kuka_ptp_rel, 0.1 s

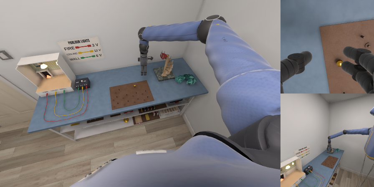R joints 86 30 -107 72 -70 2 -36, 907 -252 178, 1 0 -100, -98 19 -1, 56, tips 0 -40 176, 15 39 178, -15 38 178. Torso joints 929. Base. Head -14 54. Camera 130 -25 934, 56 -14 -82, -25 -97 0

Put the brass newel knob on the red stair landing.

PTP_REL {A1 -1.78, A2 -1.49, A3 1.22, A4 -0.74, A5 -0.49, A6 -1.45, A7 7.78}
GRIP(51.2)
SET_thumb({thumb_x 0.0, thumb_y 1.5, thumb_z -0.8})
